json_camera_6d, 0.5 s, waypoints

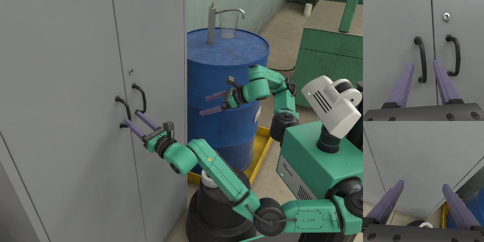R 97 -61 1253, -80 21 57, 30 -67 68, 80. L -155 -8 1018, -69 -55 46, 71 -43 56, 40. Camera 1648, -1 -80 -59
{"right": {"position": [0.097, -0.061, 1.253], "rotation": [-0.523, -0.714, -0.465, 0.305, -0.666, 0.681], "gripper": 0.080}, "left": {"position": [-0.155, -0.008, 1.018], "rotation": [0.107, -0.717, -0.688, 0.712, -0.428, 0.557], "gripper": 0.040}}

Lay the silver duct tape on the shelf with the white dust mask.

{"right": {"position": [0.097, -0.061, 1.253], "rotation": [-0.522, -0.715, -0.466, 0.304, -0.666, 0.681], "gripper": 0.080}, "left": {"position": [-0.179, -0.022, 1.037], "rotation": [0.108, -0.718, -0.688, 0.709, -0.429, 0.559], "gripper": 0.040}}
